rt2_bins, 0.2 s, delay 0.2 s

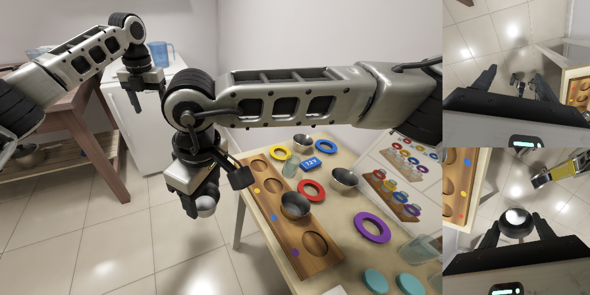R 309 84 132, 0 0 -100, -94 35 0, 66. L 562 312 163, 0 0 -100, 8 -100 0, 79. Base. Head 10 42. Camera 123 15 441, 73 13 -67, 17 -98 0

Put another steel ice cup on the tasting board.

0 128 128 128 128 128 126 120 128 128 128 128 128 128 73 129 128 108 128 128
